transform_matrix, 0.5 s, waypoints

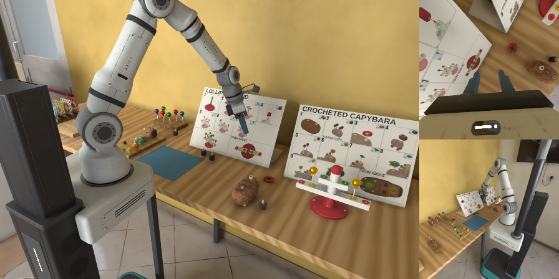R 530 -274 184, 18 -26 -95, -84 -55 -1, 43. Base. Camera -457 -675 631, 79 45 -43, 49 -87 -1
matrix: 0.518 -0.836 0.181 0.530 -0.794 -0.549 -0.262 -0.274 0.318 -0.008 -0.948 0.184; gripper: 0.043
base: 0.000 0.000 0.000

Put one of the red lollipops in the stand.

matrix: 0.514 -0.833 0.205 0.590 -0.779 -0.553 -0.297 -0.093 0.360 -0.007 -0.933 0.193
